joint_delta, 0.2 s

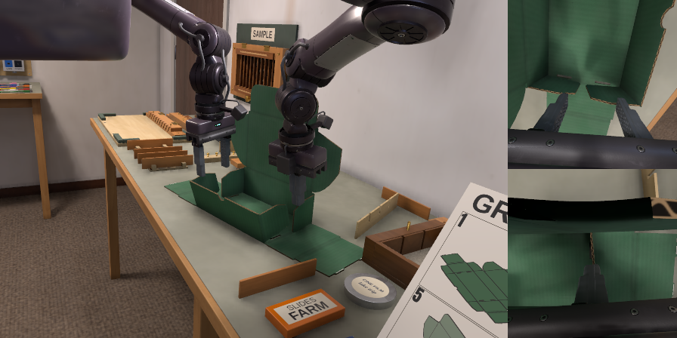R joints 73 33 -100 92 -63 -25 142, 495 -122 78, 21 1 -98, 4 -100 0, 0. L joints 85 29 -114 98 -62 -14 69, 456 106 93, 11 0 -99, -99 -2 -11, 65. Torso joints 832. Base. Camera -148 -599 394, 69 65 -31, 70 -71 7

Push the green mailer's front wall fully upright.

R499499500496500503498500 L484469501416493562458501 B500500500
